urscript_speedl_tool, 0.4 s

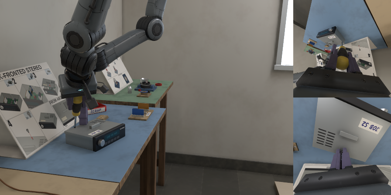R -239 376 1158, 0 100 0, 0 0 -100, 8. L -203 234 893, -20 71 67, -93 8 -37, 30. Base. Camera 1262, 0 23 97, 100 -1 0

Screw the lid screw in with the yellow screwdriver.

speedl(in_tool([0.000, 0.000, 0.000, 0.00, 0.00, 0.00]), a=5) # right
rq_move(194) # right
speedl(in_tool([0.000, 0.000, 0.000, 0.00, 0.00, 0.00]), a=5) # left
rq_move(254) # left
set_base([0.000, 0.000, 0.000])
